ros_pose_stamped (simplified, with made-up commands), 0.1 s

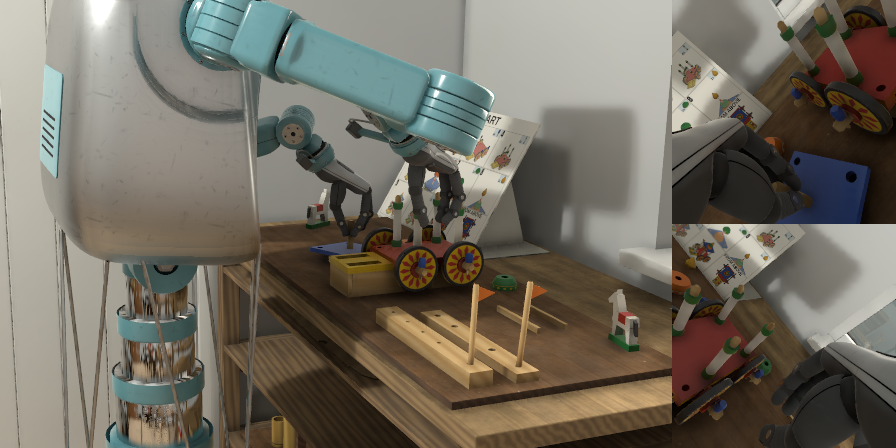R 432 -105 924, 3 -1 -100, 98 21 2, 21, tips 15 29 124, 21 65 125, 4 65 125. L 422 206 833, 0 0 -100, -99 16 0, 1, tips 15 -38 124, 22 -52 124, 4 -56 126. Base. Camera -366 -1599 1307, 38 90 -23, 92 -38 2
right_pose: {position: {x: 0.4317, y: -0.1052, z: 0.9242}, orientation: {x: 0.628, y: 0.778, z: 0.005, w: 0.013}}
right_gripper: {position: 0.0214}
right_thumb: {thumb_x: 0.0150, thumb_y: 0.0288, thumb_z: 0.1242}
right_index: {index_x: 0.0213, index_y: 0.0653, index_z: 0.1248}
right_middle: {middle_x: 0.0044, middle_y: 0.0650, middle_z: 0.1248}
left_pose: {position: {x: 0.4218, y: 0.2061, z: 0.8328}, orientation: {x: 0.648, y: -0.761, z: -0.001, w: 0.000}}
left_gripper: {position: 0.0012}
left_thumb: {thumb_x: 0.0154, thumb_y: -0.0380, thumb_z: 0.1236}
left_index: {index_x: 0.0216, index_y: -0.0523, index_z: 0.1244}
left_middle: {middle_x: 0.0041, middle_y: -0.0563, middle_z: 0.1257}
base: {forward: 0.0000, left: 0.0000, turn_left: 0.000}

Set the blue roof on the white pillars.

right_pose: {position: {x: 0.4317, y: -0.1053, z: 0.9242}, orientation: {x: 0.628, y: 0.778, z: 0.005, w: 0.013}}
right_thumb: {thumb_x: 0.0152, thumb_y: 0.0287, thumb_z: 0.1243}
right_index: {index_x: 0.0212, index_y: 0.0645, index_z: 0.1248}
right_middle: {middle_x: 0.0039, middle_y: 0.0657, middle_z: 0.1248}
left_pose: {position: {x: 0.4267, y: 0.1935, z: 0.8752}, orientation: {x: 0.631, y: -0.775, z: -0.001, w: 0.000}}
left_gripper: {position: 0.0000}
left_thumb: {thumb_x: 0.0161, thumb_y: -0.0464, thumb_z: 0.1207}
left_index: {index_x: 0.0209, index_y: -0.0481, index_z: 0.1227}
left_middle: {middle_x: 0.0046, middle_y: -0.0505, middle_z: 0.1232}
base: {forward: -0.0002, left: -0.0002, turn_left: 0.000}
